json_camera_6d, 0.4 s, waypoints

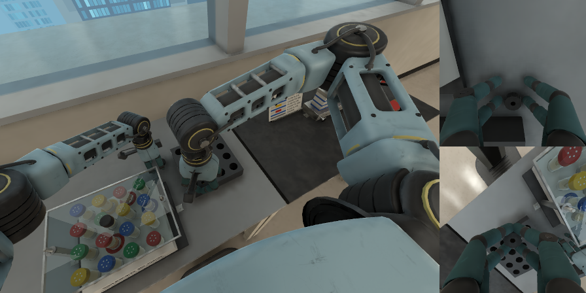R -45 97 461, 0 59 81, -99 -11 8, 0, tips 19 -5 130, 19 7 130, -19 11 130, -19 -10 131. L -250 67 686, -1 59 81, -46 -72 52, 34, tips 19 25 132, 19 -25 131, -19 -26 131, -19 25 131. Base. Camera 612, 0 -59 -81
{"right": {"position": [-0.045, 0.097, 0.461], "rotation": [-0.136, 0.799, -0.586, -0.991, -0.110, 0.080], "gripper": 0.000, "thumb": [0.019, -0.005, 0.130], "index": [0.019, 0.007, 0.130], "middle": [-0.019, 0.011, 0.130], "ring": [-0.019, -0.010, 0.131]}, "left": {"position": [-0.250, 0.067, 0.686], "rotation": [-0.890, 0.366, -0.273, -0.457, -0.720, 0.523], "gripper": 0.034, "thumb": [0.019, 0.025, 0.132], "index": [0.019, -0.025, 0.131], "middle": [-0.019, -0.026, 0.131], "ring": [-0.019, 0.025, 0.131]}, "base": [0.000, 0.000, 0.000]}

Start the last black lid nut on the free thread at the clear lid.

{"right": {"position": [-0.045, 0.097, 0.461], "rotation": [-0.136, 0.799, -0.586, -0.991, -0.109, 0.081], "gripper": 0.000, "thumb": [0.019, 0.001, 0.127], "index": [0.019, -0.006, 0.124], "middle": [-0.019, -0.001, 0.125], "ring": [-0.019, 0.003, 0.125]}, "left": {"position": [-0.233, 0.060, 0.690], "rotation": [-0.890, 0.366, -0.273, -0.457, -0.720, 0.523], "gripper": 0.034, "thumb": [0.019, 0.025, 0.132], "index": [0.019, -0.025, 0.131], "middle": [-0.019, -0.025, 0.131], "ring": [-0.019, 0.026, 0.131]}, "base": [0.000, 0.000, 0.000]}
